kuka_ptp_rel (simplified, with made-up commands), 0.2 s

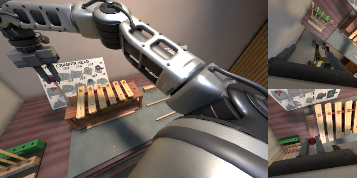R joints 111 4 -107 48 -65 94 64, 556 -49 312, 0 -1 -100, -38 -92 1, 22. L joints -14 136 37 95 136 -99 30, 371 291 454, 0 0 -100, 0 -100 0, 110. Torso joints 479. Base. Head -46 40. Camera 99 -61 521, 53 -55 -64, -72 -70 0

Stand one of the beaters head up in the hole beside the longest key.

R: PTP_REL {A1 -3.05, A2 1.45, A3 -1.17, A4 3.88, A5 -1.67, A6 -4.35, A7 1.78}
R: GRIP(0.1)
L: PTP_REL {A1 0.08, A2 -0.07, A3 -0.02, A4 0.07, A5 -0.01, A6 -0.02, A7 0.02}
